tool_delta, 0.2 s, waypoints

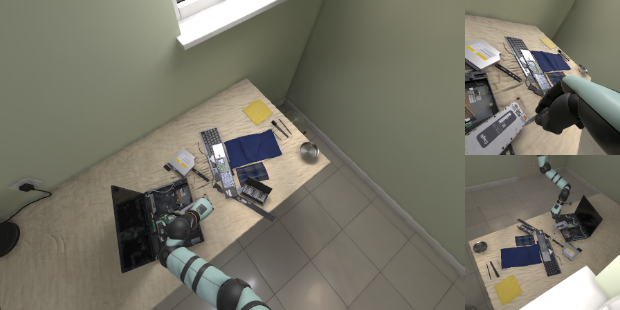R -143 892 96, -8 100 -3, 60 7 80, 0, tips 15 38 124, 21 54 125, 5 51 124, -12 43 55, -28 40 51. Base. Camera 1777, 0 93 38, 100 0 0

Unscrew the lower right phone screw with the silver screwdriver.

R498502506501500503500t501509497i499490496m500500500r500499501l500499501 B500500500
